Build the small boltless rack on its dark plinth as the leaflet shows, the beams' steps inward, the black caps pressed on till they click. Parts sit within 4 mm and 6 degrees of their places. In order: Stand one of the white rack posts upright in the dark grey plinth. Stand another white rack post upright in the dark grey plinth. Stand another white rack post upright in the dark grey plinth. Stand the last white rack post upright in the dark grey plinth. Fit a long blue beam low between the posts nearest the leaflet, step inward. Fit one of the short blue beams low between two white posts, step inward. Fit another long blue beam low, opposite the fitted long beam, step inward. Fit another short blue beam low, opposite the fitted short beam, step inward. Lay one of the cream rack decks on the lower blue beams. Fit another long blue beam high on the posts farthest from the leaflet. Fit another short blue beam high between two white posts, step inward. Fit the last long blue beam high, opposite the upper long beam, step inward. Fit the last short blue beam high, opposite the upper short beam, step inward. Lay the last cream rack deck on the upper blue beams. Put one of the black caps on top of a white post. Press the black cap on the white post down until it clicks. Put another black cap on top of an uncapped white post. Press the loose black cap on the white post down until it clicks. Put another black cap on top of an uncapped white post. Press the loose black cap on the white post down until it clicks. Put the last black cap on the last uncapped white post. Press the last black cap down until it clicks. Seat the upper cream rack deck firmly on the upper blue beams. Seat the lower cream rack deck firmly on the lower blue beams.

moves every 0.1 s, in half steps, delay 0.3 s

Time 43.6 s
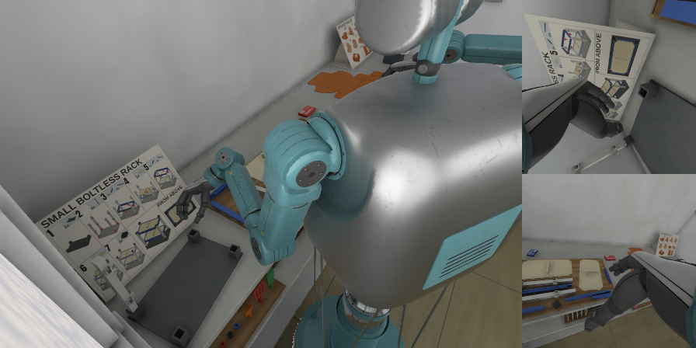C540 R610618491461592494481498598096t515488623i521606624m504606625e699574430 L441670414471569433587489452032t515476625i521429626m504429625e503648372

hold
hold
hold
hold
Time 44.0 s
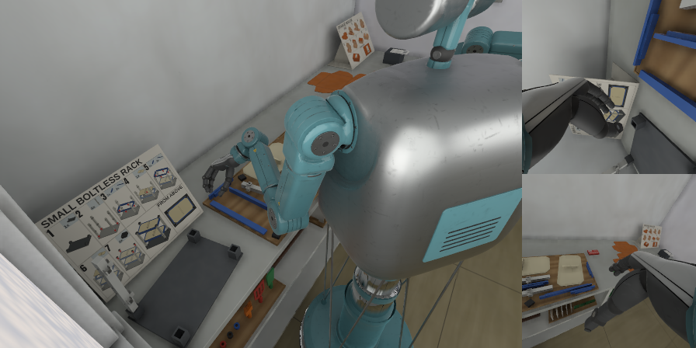C540 R626618496460592497488498599096t515488623i521606624m504606625e707574429 L451670431466568435583489446032t515476625i521429626m504429625e508648381

hold
hold
hold
hold
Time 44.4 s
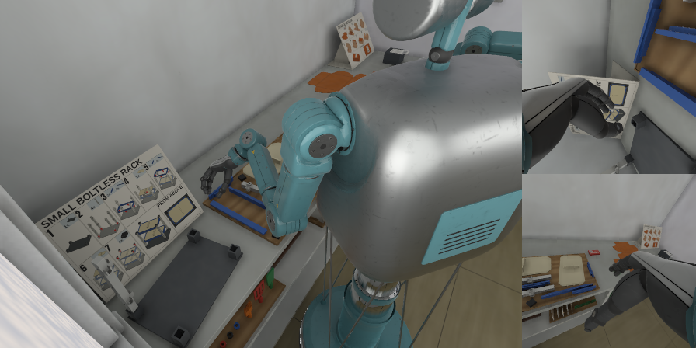C540 R625618496460592497488498599096t515488623i521606624m504606625e706574429 L450670430467569435583489446032t515476625i521429626m504429625e508648381

hold
L501500502501500502500t500499500i500502500
L505498507503502508500
L510496515506506515500t501490498i499507499m500503500
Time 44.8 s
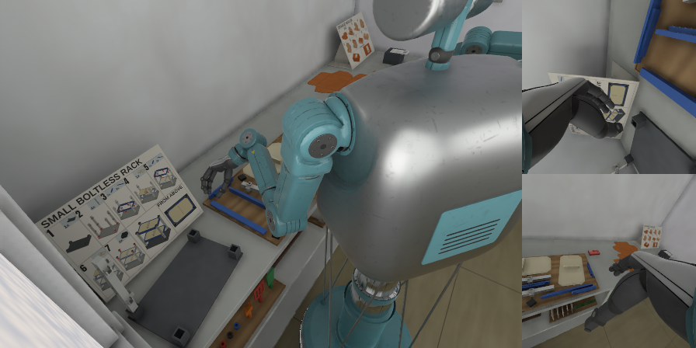C540 R625617495460592497488498599096t515488623i521606624m504606625e706574429 L450670430467569435583489446032t515476625i521429626m504429625e508648381

L516492530510508525500t500498500i500503500m500502500
L521490547512508531500t500494499i500504499e496500501
L529486568513510532500t501486496i500509497m500505498e487494519
L536484582514510534500t499502500i500499500m500502500e495494535
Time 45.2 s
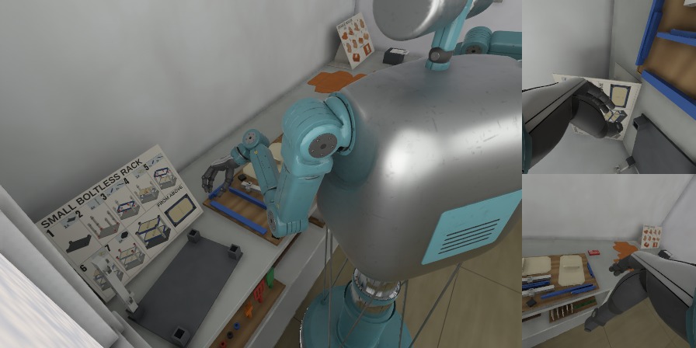C540 R625617495460592497488498599096t515488623i521606624m504606625e706574429 L451669432460568439582498443025t516472624i521433625m504430625e509649380

L549484576519514531500
L554488560523518523500t499510502
L551492540528522515500e495500486
L546496531530524511500e469498478
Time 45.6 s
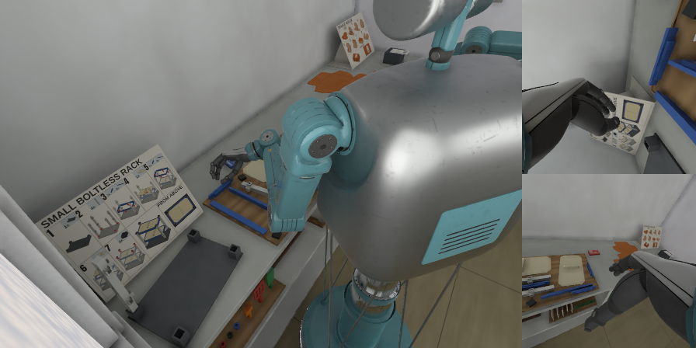C540 R625617495460592497488498599096t515488623i521606624m504606625e706574429 L457666447440562449576523439015t516466623i521437624m504434624e509648385

L545500529529526509500e465498478
L548500533528526505500e480500482
L554500535528526502500e486500488
L558502537528528498500
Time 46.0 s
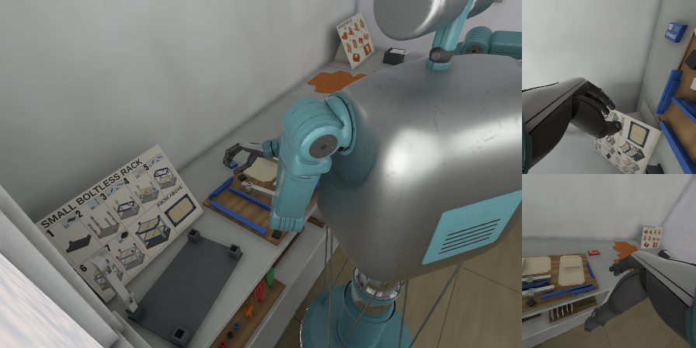C540 R625617495460592497488498599096t515488623i521606624m504606625e706574429 L467664457427562472562543434025t515473624i521433625m504433625e506648382

L557504538525528494500
L559506539525528490500
L564510543524528485500e494498502
L567512546522528482500e494496509
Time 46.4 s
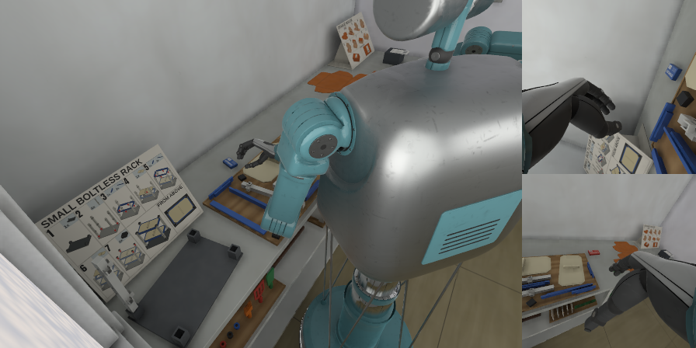C540 R625617495460592497488498599096t515488623i521606624m504606625e706574429 L479664466423564499548557434025t515473624i521433625m504433625e504648379

L563514548518526477500
L565518547516522471500
L561518545514520468500
L554518542513518466500
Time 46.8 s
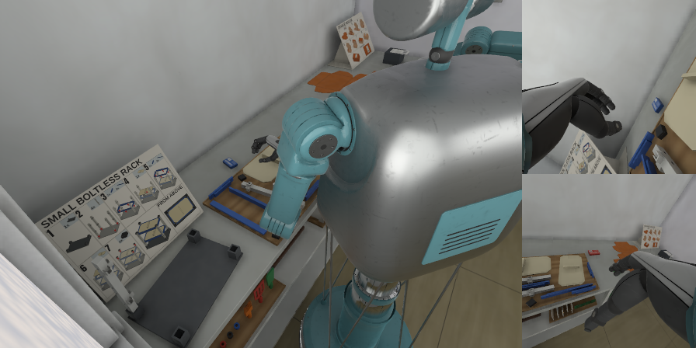C540 R625617495460592497488498599096t515488623i521606624m504606625e706574429 L492667476433570525542563435025t515473624i521433625m504433625e505648381

L549520539509514464500e495496523
L544522535505510462500e488494528
L540522533502508462500e499494523
L538524529501506460500e508496519
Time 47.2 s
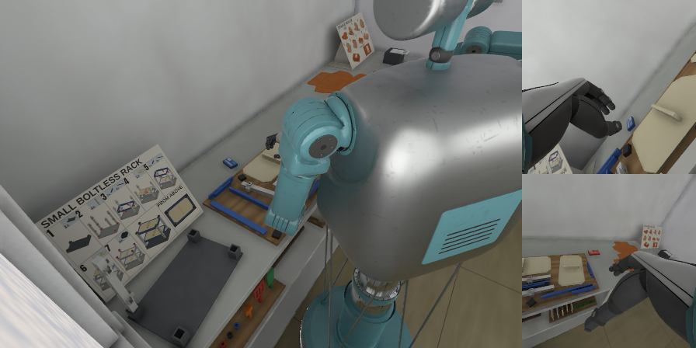C540 R625617495460592497488498599096t515488623i521606624m504606625e706574429 L507672487458581541549558435025t515473624i521433625m504433625e507648384

L533524526501502460500e498494521
L528524519499500461500e492494520
L521526509497498461500e489494513
L517526500495496462500e483494507
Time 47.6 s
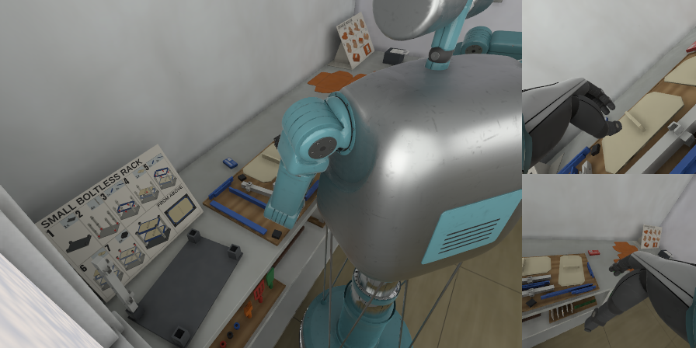C540 R625617495460592497488498599096t515488623i521606624m504606625e706574429 L515676493481588543559546433025t515474624i521433625m504433625e507647389

L514526495493494463500e485496503
L514526495493494463500e493500500
L512524499491494467500e492498506
L511520502490494473500e488492514
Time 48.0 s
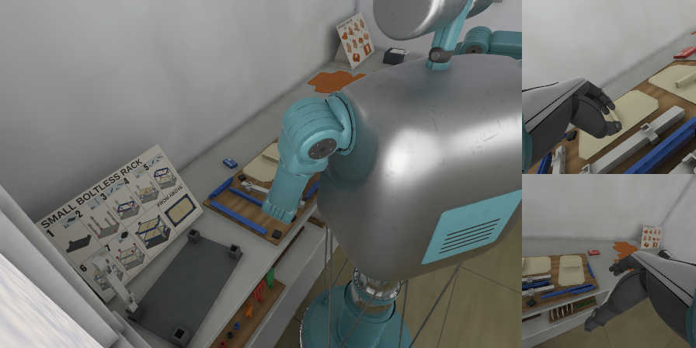C540 R625617495460592497488498599096t515488623i521606624m504606625e706574429 L521683494508591541572523434025t515474624i521433625m504433625e504645391

L509514506492494479500e492492516
L506508505495496486500
L504506502497498492500
L501502502
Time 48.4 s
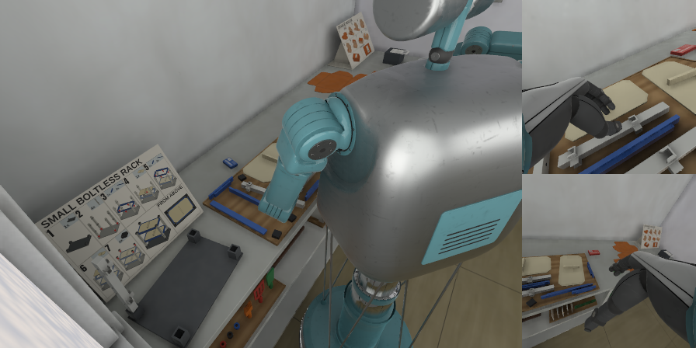C540 R625617495460592497488498599096t515488623i521606624m504606625e706574429 L524686494524590537577505437025t515474624i521433625m504433625e503644393

L500500500499500498500
hold
hold
hold
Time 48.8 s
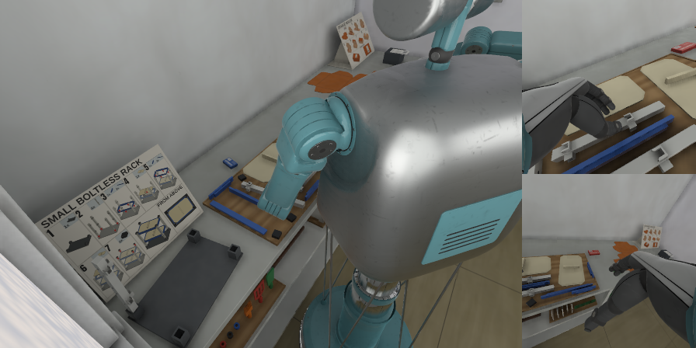C540 R625617495460592497488498599096t515488623i521606624m504606625e706574429 L525688494528589535578500438025t515474624i521433625m504433625e503644394

L498518501
L498536501
L500544500503500500500
L500540500
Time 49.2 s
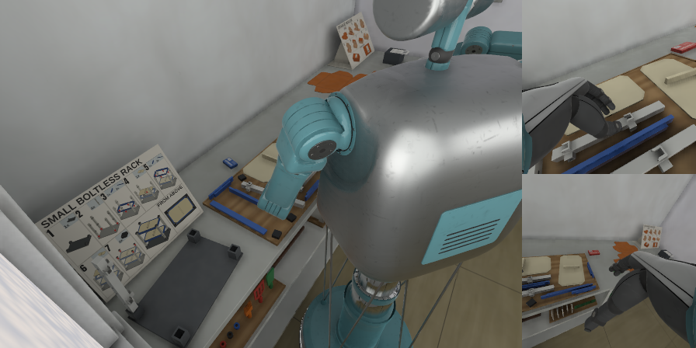C540 R625617495460592497488498599096t515488623i521606624m504606625e706574429 L524689495528589535578500438025t515474624i521433625m504433625e503644394

L499534498500500500500
L500524500
L500514500
hold
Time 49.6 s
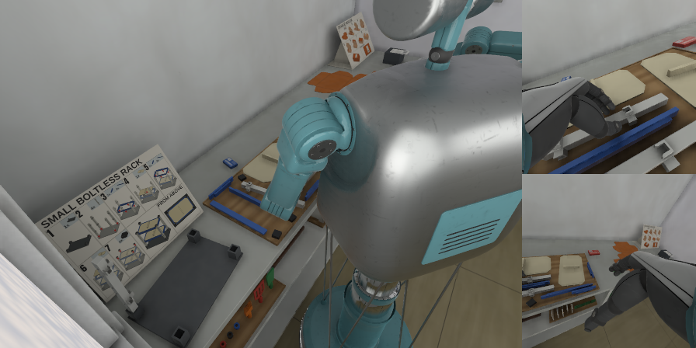C540 R625617495460592497488498599096t515488623i521606624m504606625e706574429 L524697495528589536578500438025t515474624i521433625m504433625e505645393

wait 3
L500502500t500492500i500506500m500506500
hold
hold
Lt500495500i500504500m500505500
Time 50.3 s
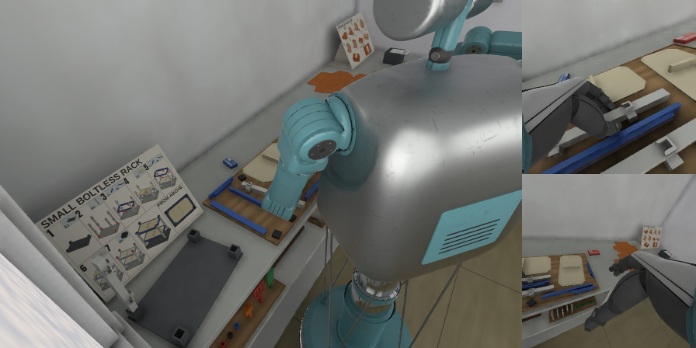C540 R625617495460592497488498599096t515488623i521606624m504606625e706574429 L524699495528589536578500438025t515473624i521433625m504433625e506645394

Lt500492499i500505499m500506499
Lt501489499i500507499m500508499
Lt501486497i499508498m500508498
Lt501484495i499509497m501509497
L502502499t501482493m501509495
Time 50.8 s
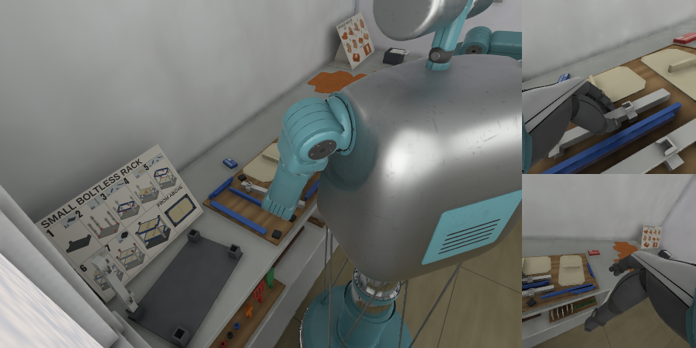C540 R625617495460592497488498599096t515488623i521606624m504606625e706574429 L524699495528589536578500438016t515469626i521438626m504438626e506645394

hold
hold
hold
hold
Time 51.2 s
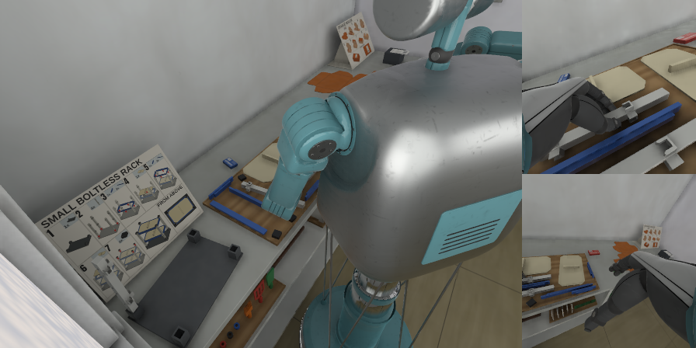C540 R625617495460592497488498599096t515488623i521606624m504606625e706574429 L524699495528589536578500438015t515469625i521439626m504439626e506645394

L497476500
L494452495499502498500
L482442481495510496500e451492483
L465446464492518496500e427488473
L447452447491522494500e411480458
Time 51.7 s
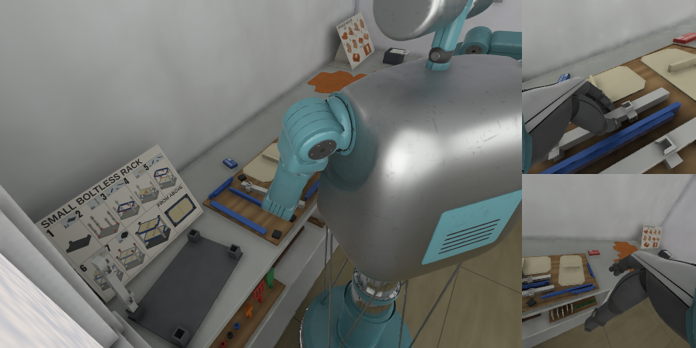C540 R625617496460592497488498599096t515488623i521606624m504606625e706574429 L524696494528589536578500438015t515469625i521439626m504439625e504645393

L435458433490522493500e403472446
L430460425490520493500e400462438
L429464423491518494500
L427464424492516496500
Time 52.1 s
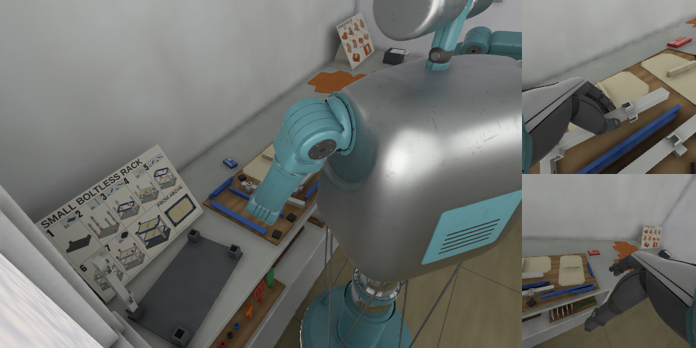C540 R625617496460592497488498599096t515488623i521606624m504606625e706574429 L516685485535590527570494429015t515469625i521439626m504439625e487641384

L426464423492512496500
L427466422490508497500
L431468419489506498500
L432470418484500499500
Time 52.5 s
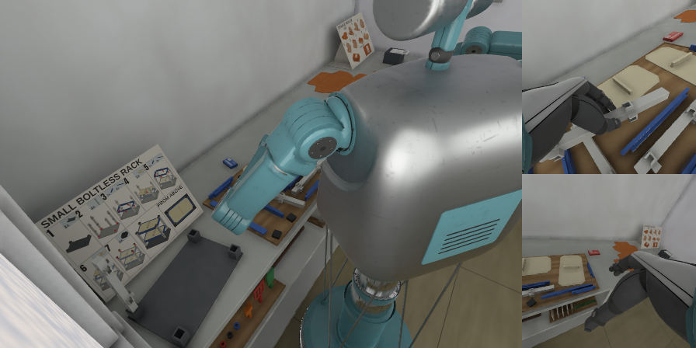C540 R625617495460592497488498599096t515488623i521606624m504606625e706574429 L502678469541590517561487422015t515469625i521439626m504439625e469631370

L433472420478496501500e440404454
L437474422472490502500
L441474424466486504500
L445476426465484505500
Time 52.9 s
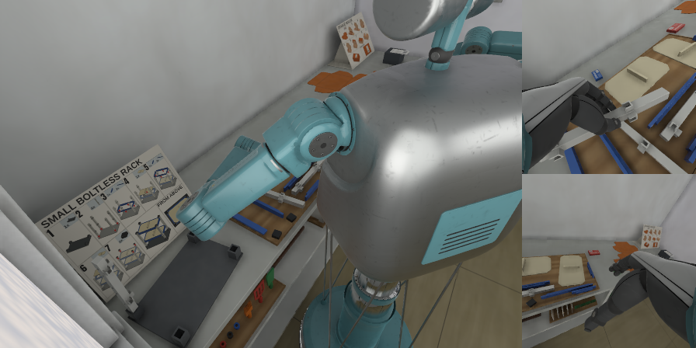C540 R625617495460592497488498599096t515488623i521606624m504606625e706574429 L487671451543590508559479422015t515469625i521439626m504439625e456613358

L445478426466482507500
L448480424466482507500
L450480423466480507500
L450480423466480507500
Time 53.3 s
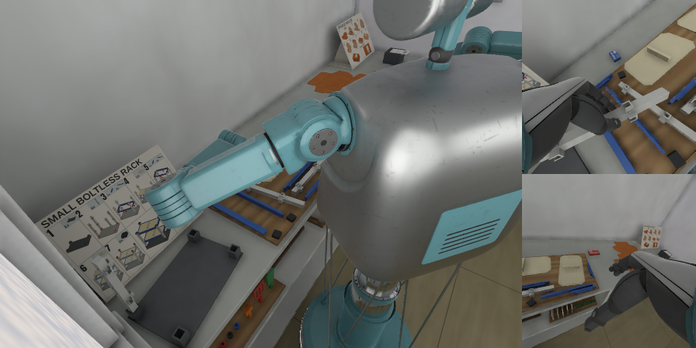C540 R625617495460592497488498599096t515488623i521606624m504606625e706574429 L475666435540591491567464435015t515469625i521439626m504439625e448595355

L452482421466480507500
L456484421467480509500
L458484420467480509500
L459484421467480509500
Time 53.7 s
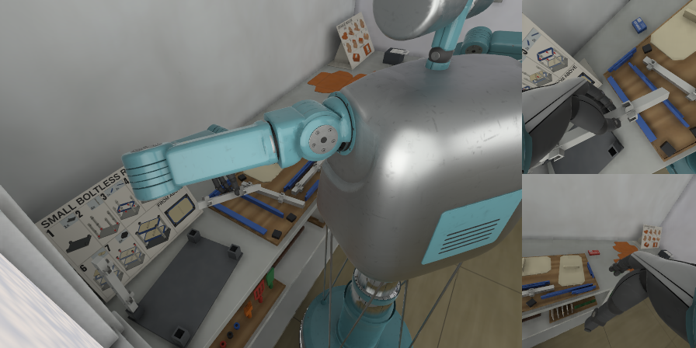C540 R625617495460592497488498599096t515488623i521606624m504606625e706574429 L465662418538589475577454455015t515469625i521439626m504439625e445573356

L459486421469480508500
L462488422469478508500
L465490422469476508500
L467492423469476508500
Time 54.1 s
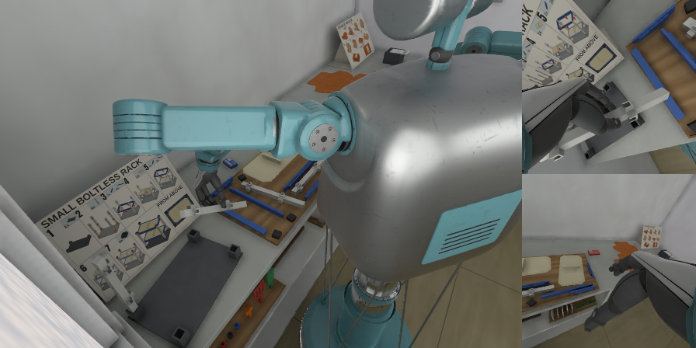C540 R625617495460592497488498599096t515488623i521606624m504606625e706574429 L456659401538583460584451478015t515469625i521439626m504439625e446558359

L467492423470478509500
L470494426470478509500
L472494426470476506500
L475496427470474506500
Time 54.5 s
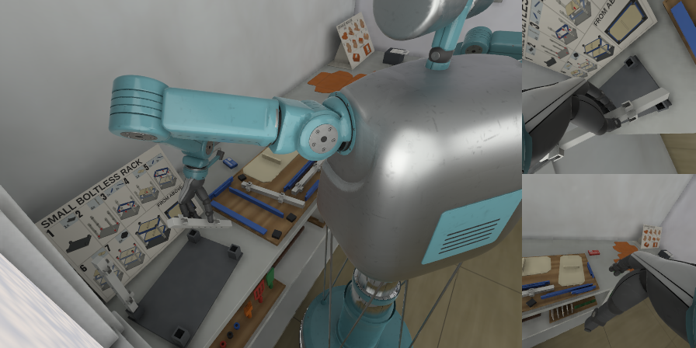C540 R625617495460592497488498599096t515488623i521606624m504606625e706574429 L448656382542575448589454507015t515469625i521439626m504439625e448553360

L476498429471474508500
L479500432473474507500
L478500435473474507500
L479500436472474505500
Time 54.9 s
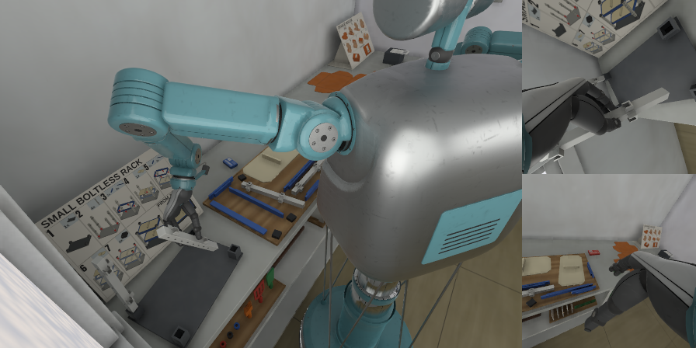C540 R625617495460592497488498599096t515488623i521606624m504606625e706574429 L444655368548566442588462529015t515469625i521439626m504439625e447553361

L482502437473472504500
L484502440475472506500
L485504444475472506500
L485504447475472503500
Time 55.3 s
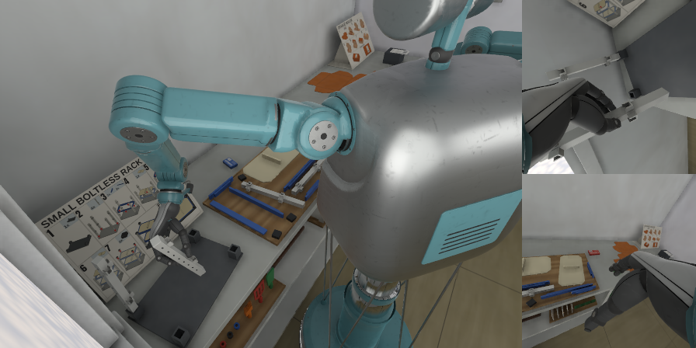C540 R625617495460592497488498599096t515488623i521606624m504606625e706574429 L440655354557557441581473552015t515469625i521439626m504439625e446558361

L486506449477470502500
L486508449478470503500
L485510447481470504500
L485510447488472504500
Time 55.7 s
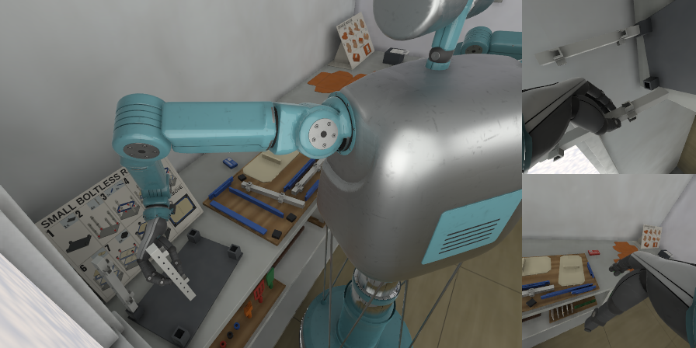C540 R625617495460592497488498599096t515488623i521606624m504606625e706574429 L437655341569547446566488574015t515469625i521439626m504439625e445566358

L484512450495474503500
L489520464498482504500
L493524480500490503500
L497518492501496502500
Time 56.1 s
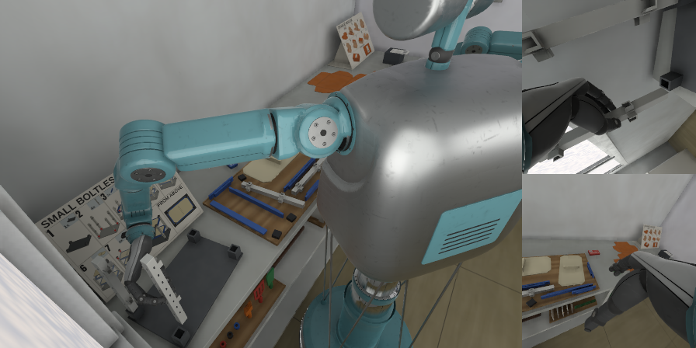C540 R625617495460592497488498599096t515488623i521606624m504606625e706574429 L434658331579544457549497587015t515469625i521439626m504439625e445575355

L498510497
L499504498
hold
hold
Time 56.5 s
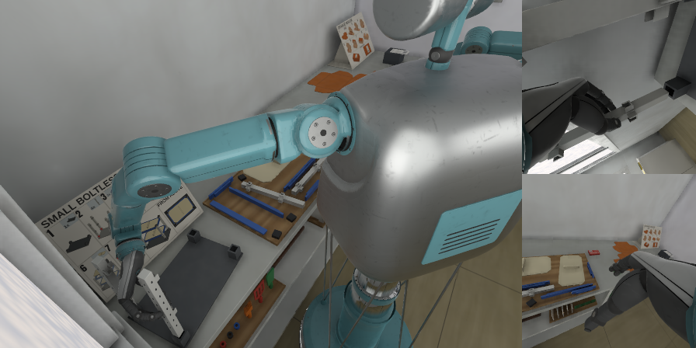C540 R625617495460592497488498599096t515488623i521606624m504606625e706574429 L433661328581545462544497590015t515469625i521439626m504439625e446580352

L500500500
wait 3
L501502502
L501506504500502500500
L501506504
L501504502
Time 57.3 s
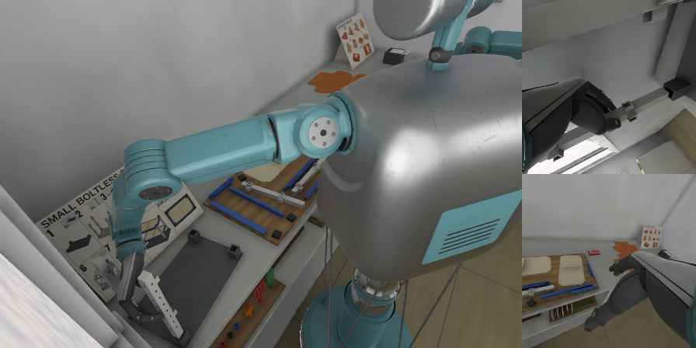C540 R625617495460592497488498599096t515488623i521606624m504606625e706574429 L433662328580545461545498590015t515469625i521439626m504439625e446581352

L501506502
L500508500
L498510501
L500508500
